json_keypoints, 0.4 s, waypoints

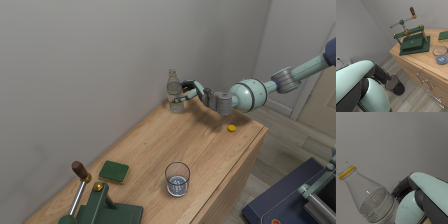R 504 -627 94, 70 -60 -39, -64 -77 1, 52, tips 14 11 124, 21 79 125, 4 78 125, -13 75 121. L 452 -48 358, 0 0 -100, -100 0 0, 96, tips 15 12 123, 21 -106 124, 4 -106 125, -13 -107 122. Camera 867 -14 793, -29 -59 -75, -85 52 -7
{"right": {"points": [419.7, -556.0, 140.6, 527.4, -599.8, 93.7, 480.8, -655.2, 94.3], "thumb": [13.9, 11.3, 124.2], "index": [21.1, 79.3, 125.5], "middle": [4.2, 78.3, 125.1], "ring": [-12.8, 74.9, 121.3]}, "left": {"points": [451.9, -48.1, 477.9, 393.8, -48.0, 357.9, 509.8, -47.8, 357.9], "thumb": [15.0, 12.0, 123.1], "index": [21.1, -105.6, 124.2], "middle": [4.0, -106.2, 125.3], "ring": [-12.6, -106.9, 121.5]}}

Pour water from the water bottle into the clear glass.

{"right": {"points": [429.2, -542.5, 176.0, 530.7, -588.3, 122.7, 497.5, -634.6, 130.3], "thumb": [16.0, 30.8, 121.6], "index": [20.3, 67.3, 123.6], "middle": [3.8, 72.0, 123.2], "ring": [-12.7, 72.5, 120.8]}, "left": {"points": [451.6, -47.4, 478.0, 393.7, -47.4, 358.0, 509.7, -47.3, 358.0]}}
